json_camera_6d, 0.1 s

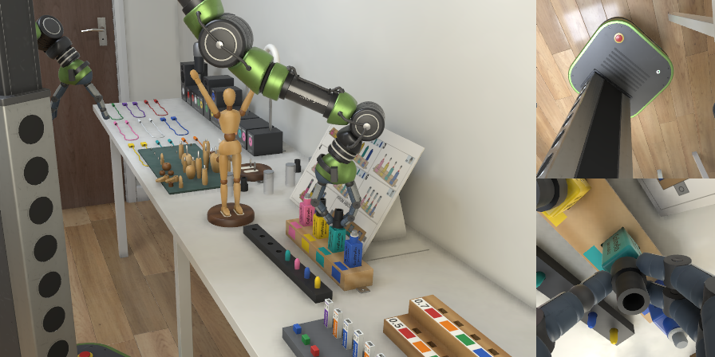R 156 90 1459, 6 95 32, 98 0 -19, 16, tips 0 -17 144, 12 16 146, -12 16 146. L -531 -181 1820, -1 94 34, 100 1 1, 126, tips 0 75 145, 12 -74 147, -12 -74 147. Base. Camera 697, 1 -94 -34
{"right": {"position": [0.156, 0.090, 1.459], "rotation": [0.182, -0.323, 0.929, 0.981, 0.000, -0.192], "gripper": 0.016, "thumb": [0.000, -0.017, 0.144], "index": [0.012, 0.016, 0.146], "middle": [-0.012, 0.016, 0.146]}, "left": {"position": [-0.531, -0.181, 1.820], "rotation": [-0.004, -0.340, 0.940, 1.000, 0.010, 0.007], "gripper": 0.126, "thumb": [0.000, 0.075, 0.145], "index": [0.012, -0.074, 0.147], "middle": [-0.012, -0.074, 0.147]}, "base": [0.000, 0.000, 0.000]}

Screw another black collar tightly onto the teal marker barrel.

{"right": {"position": [0.157, 0.089, 1.461], "rotation": [0.760, -0.214, 0.614, 0.649, 0.195, -0.735], "gripper": 0.001, "thumb": [0.000, -0.004, 0.139], "index": [0.012, 0.007, 0.142], "middle": [-0.012, 0.006, 0.143]}, "left": {"position": [-0.531, -0.181, 1.820], "rotation": [-0.004, -0.339, 0.941, 1.000, 0.009, 0.007], "gripper": 0.126, "thumb": [0.000, 0.075, 0.145], "index": [0.012, -0.074, 0.147], "middle": [-0.012, -0.074, 0.147]}, "base": [0.000, 0.000, 0.000]}
